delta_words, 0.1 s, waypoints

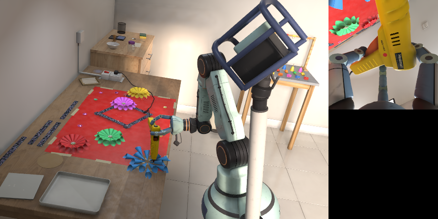R 44 794 1371, -99 12 -8, -6 -86 -51, 68, tips 0 -49 146, 57 33 147, -11 5 144. Base. Camera 1722, 6 45 89, 99 -13 0

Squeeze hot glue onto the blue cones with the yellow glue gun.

R right 1 away 4 tipaway 0 close 18t500533491i466478498m521483484 B500500500
